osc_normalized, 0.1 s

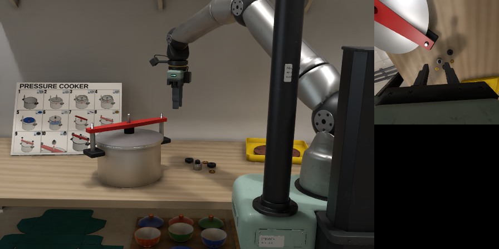R 572 369 235, 0 0 -100, 98 -21 0, 37. Base. Camera -830 323 498, 97 1 -23, 1 -100 2

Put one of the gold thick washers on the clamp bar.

[0.061, -0.105, -0.071, 0.004, -0.004, -0.137, 0.33, 0.000, 0.000, 0.000]
